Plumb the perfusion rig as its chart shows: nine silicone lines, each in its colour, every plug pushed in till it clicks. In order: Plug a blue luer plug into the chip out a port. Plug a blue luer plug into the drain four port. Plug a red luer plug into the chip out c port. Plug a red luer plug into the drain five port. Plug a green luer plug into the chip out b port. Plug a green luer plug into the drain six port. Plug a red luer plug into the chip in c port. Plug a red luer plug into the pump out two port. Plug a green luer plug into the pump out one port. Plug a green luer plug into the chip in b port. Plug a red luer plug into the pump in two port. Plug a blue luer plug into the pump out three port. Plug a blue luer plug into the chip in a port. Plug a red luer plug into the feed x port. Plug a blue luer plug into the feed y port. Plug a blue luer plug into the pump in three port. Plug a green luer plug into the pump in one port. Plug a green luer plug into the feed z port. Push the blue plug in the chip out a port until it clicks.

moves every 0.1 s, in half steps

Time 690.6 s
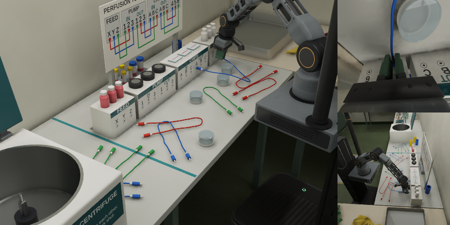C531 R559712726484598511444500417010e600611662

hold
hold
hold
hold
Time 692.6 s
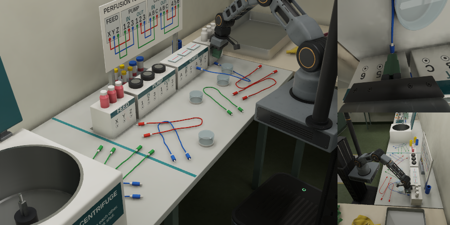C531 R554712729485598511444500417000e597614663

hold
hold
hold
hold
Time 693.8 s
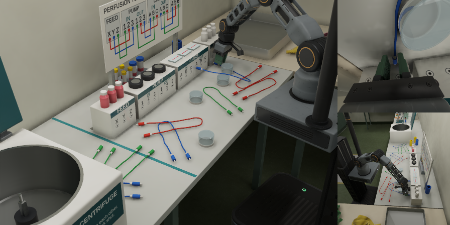C531 R559719726484598511442500419022e599614664

R500526500
R500516500
hold
R500502500
R500502500500500500478
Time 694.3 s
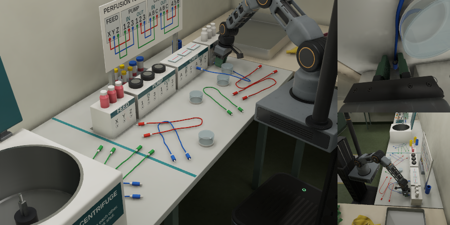C531 R559722726484598511442500419022e598617665

hold
hold
hold
hold
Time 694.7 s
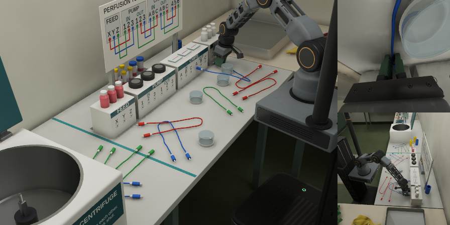C531 R559722726484598511442500419010e598617665

hold
R502500498
R508500496
R512500493
R512500491
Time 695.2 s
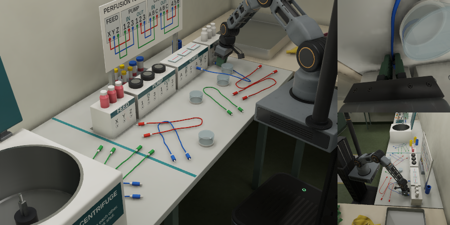C531 R560722725484598511442500419010e599616665

R508500494500500500510
R504500496500500500509
hold
hold
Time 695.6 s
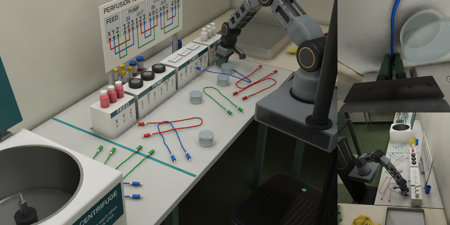C531 R561722724484598511442500419010e599615665

hold
hold
hold
hold
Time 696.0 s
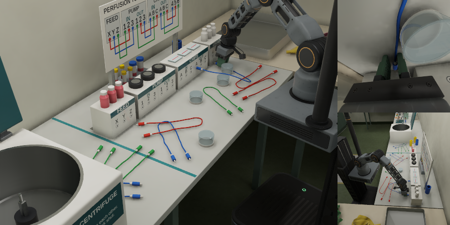C531 R561722724484598511442500419019e599615665

hold
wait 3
R490500509
R483500513
R486502509
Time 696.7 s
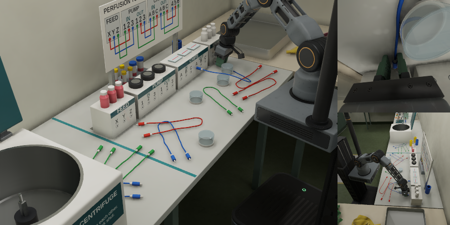C531 R560722726484598511442500419019e598616665

R494504504
hold
R498504502500500500480
hold
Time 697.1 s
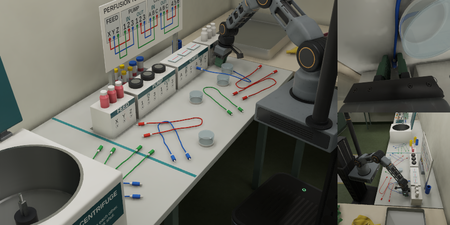C531 R559722726485598511442500419019e598617665

hold
hold
hold
R502504500
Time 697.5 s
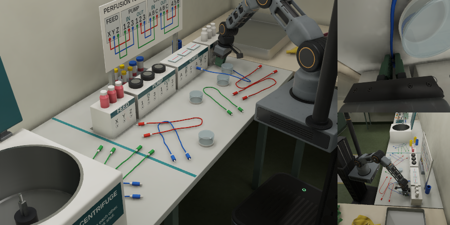C531 R559722726484598511442500419010e598617665

hold
hold
R502484498500498500500
R504462496500496500500
R500450496500496500500
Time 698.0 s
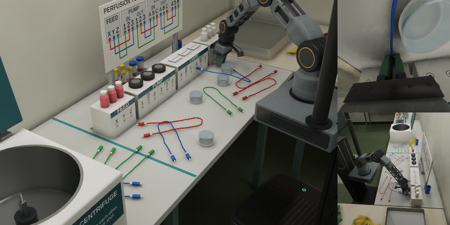C531 R559718726484598511443500418010e599614664

R498458496
R496476498
hold
R500500500
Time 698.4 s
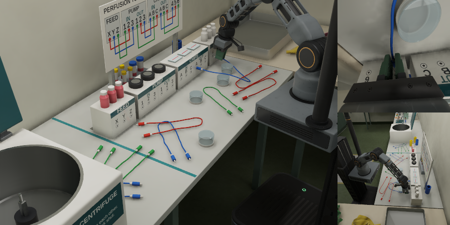C531 R559713725484598511444500417010e600611662

R500500500
hold
hold
R496500502
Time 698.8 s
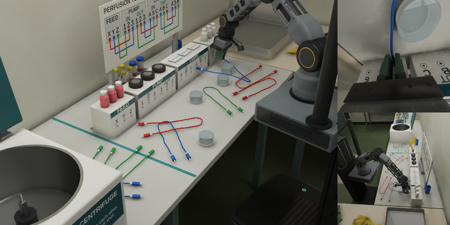C531 R559713725484598511444500417010e600611662

R492500506500498500500
R486500509
R485500511
R483498511
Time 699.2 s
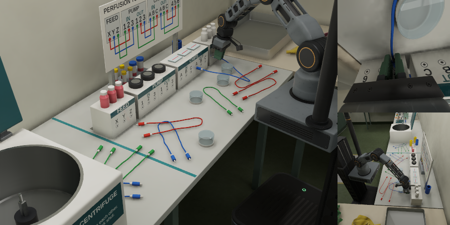C531 R557713726485598510444500417010e599613663

R477498515
R475498517
hold
R477500515
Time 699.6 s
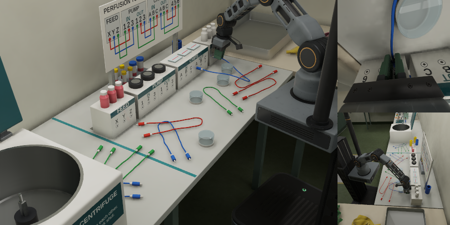C531 R557713726487599508445499417010e598614663

R475500515
hold
hold
R483500511
R494500500
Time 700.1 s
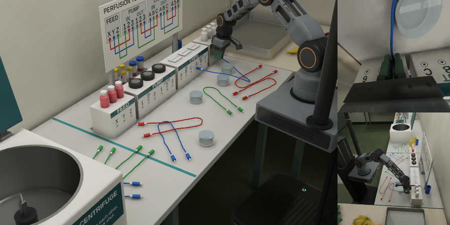C531 R557713727486599508444499417010e598614663

R498498498
R494496500
R496496504
R494498506
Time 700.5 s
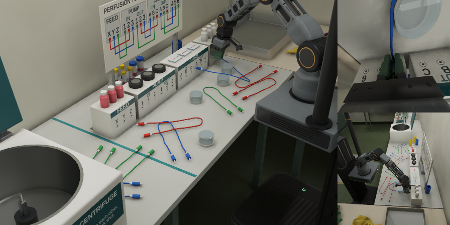C531 R557713726485598510445500417010e598612662

hold
R498498508
R499498510
hold
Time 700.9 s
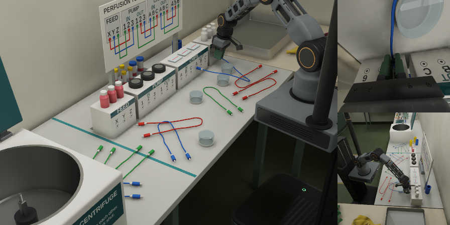C531 R557712727484598510445500417010e599612663

R496500502
hold
R496500502500502502500
hold
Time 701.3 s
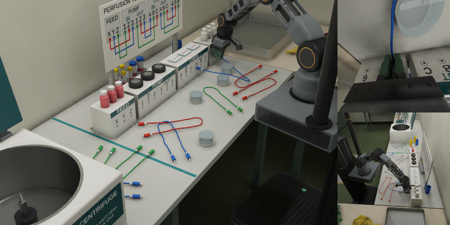C531 R557712727484598510444499417010e599612663

R494500504498500502500
hold
R494500504502500504500
R490498505504500508500
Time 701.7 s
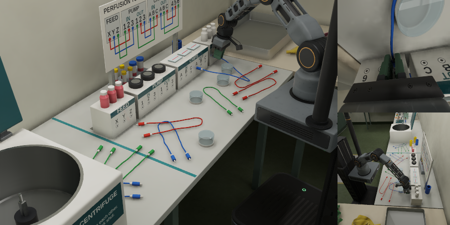C531 R557712727482598510444498417010e599613663

R490498505504500508500
R488498507504500508500
R488496507504500508500
R488496507506500508500
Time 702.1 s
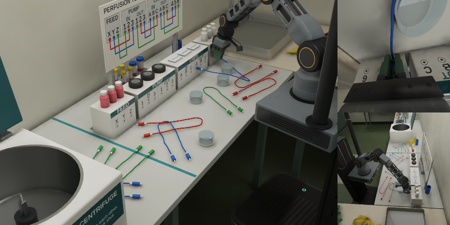C531 R556713727479597511444497417010e599612663

R488496507506500508500
hold
R490494505
hold
R492494504
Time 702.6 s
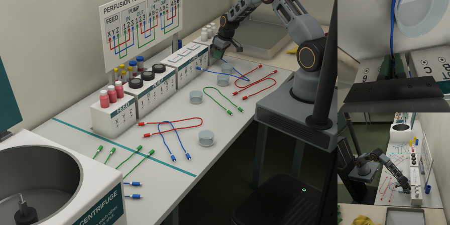C531 R556713727477597512444498417010e600612663

hold
hold
R494494504
hold
hold
R492494504
R492496504
hold
R494496504
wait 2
R494498504
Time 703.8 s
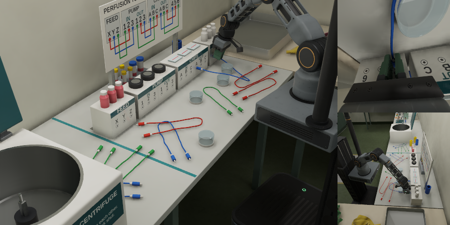C531 R556713727477596513445498417010e600612663

R494496502
R492496502
R494494502
R494494504
hold
R494494506
R496494506
R496496506
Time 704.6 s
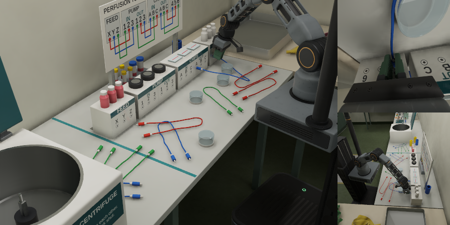C531 R556713727477597512445497417010e600612663

R494498506
hold
R494498504
hold
R494500502
R492500502
R492498500
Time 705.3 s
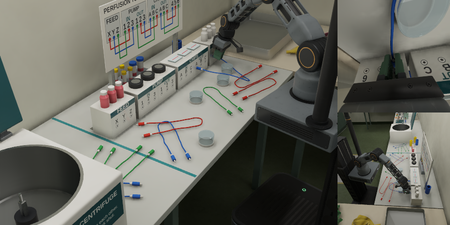C531 R556713727477596513444498417010e600612663

hold
R492496498
R490496499
R492494498
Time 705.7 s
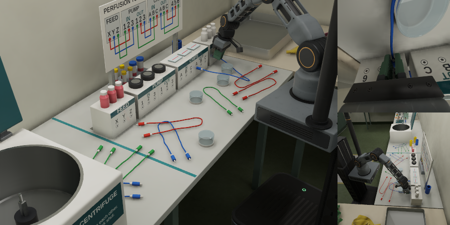C531 R556713727477596513444498417010e600611662

R492492500
hold
R490490501
R492490500
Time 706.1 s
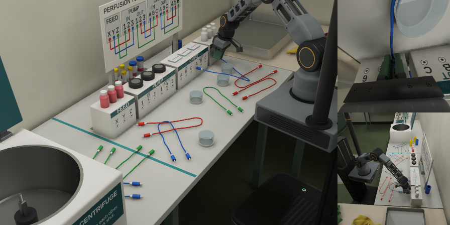C531 R556713727478597513444498417010e600611662

R492488502
R492490504
R492492506504500506500
R492494508
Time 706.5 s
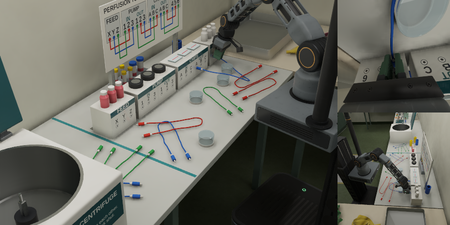C531 R556713727477597513444498417010e600611663

R500500500500500498500
hold
hold
hold
hold
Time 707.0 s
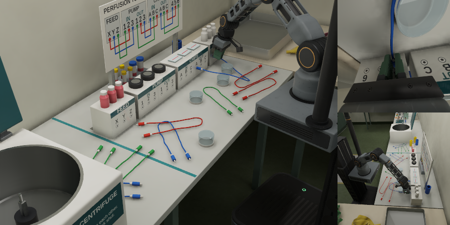C531 R556713727478597513444498417010e600611663

R486500509498498494500
R477500517495498488500
R471500520497500490500
R475504517
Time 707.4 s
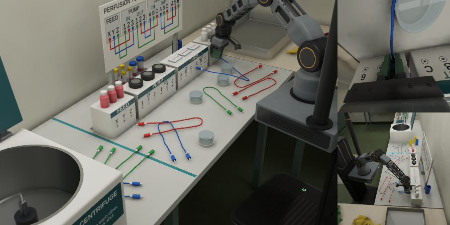C531 R555712728485599509445499417010e598615664

hold
R481504515
R490504509
R500504500
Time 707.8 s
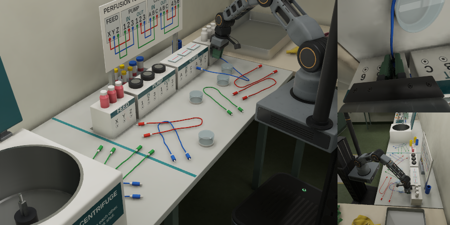C531 R555712728486599508444499417010e598615664

R502504500
hold
hold
hold
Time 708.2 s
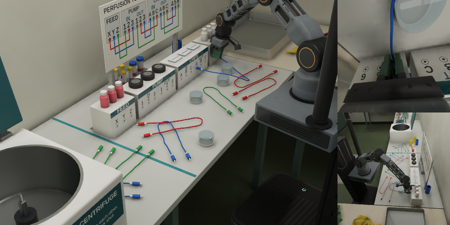C531 R555712728484598510444500417010e598613663

R498504500500500502510
R500500500500500502516
R508482496
R520462491500504500500
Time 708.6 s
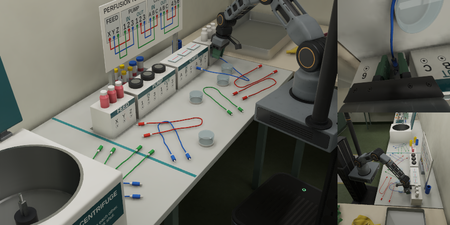C531 R556711728484598510444499417023e599612662

R545454483500524500500
R569464478498548500500
R577482478498568500500
R573496480500580500500
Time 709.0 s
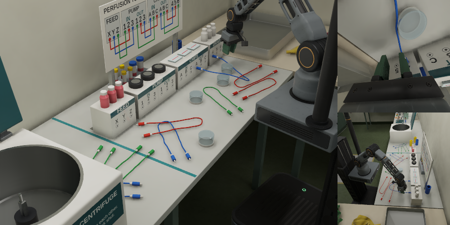C531 R568704723487598515422499438026e605602657

R567502484500586500500
R565502486500588500500
R565504486498588500500
R563506486498588500500
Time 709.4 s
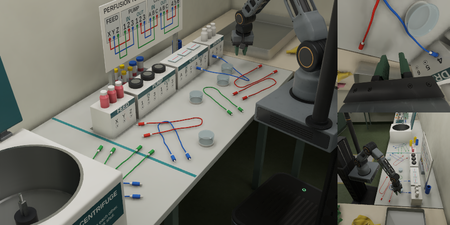C531 R584704720500598519400499504026e609597654

R565506486500588500500
R567508484500586498500
R563508484500574500500
R557510487500562500500
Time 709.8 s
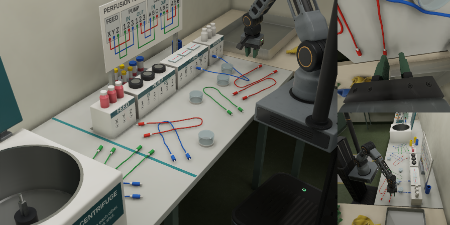C531 R597706717510598516419499558026e613596654

R549510487500544500500
R538508492500526500500
R520508495
R506508500
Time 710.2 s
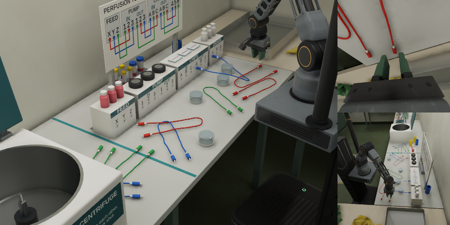C531 R604708715513598514429499571026e616595654

hold
R498502500
hold
hold
hold
